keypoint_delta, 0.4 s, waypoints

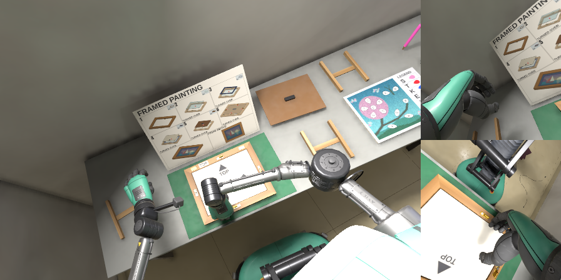R -99 951 175, -20 85 49, 34 53 -78, 62, tips 15 8 124, 21 85 125, 4 86 125, -13 85 122, -27 88 109. L -351 843 227, -21 88 42, 41 47 -78, 20, tips 15 -29 125, 21 -64 125, 4 -64 125, -12 -65 121, -27 -67 109. Base. Camera 1009, -14 91 39, 99 15 0

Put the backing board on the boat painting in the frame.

R502450494552473535496494528t500500500i500501500m500500500r500501500 L500500500t500500500i500500500m500500500r500499500l500500500 B500500500
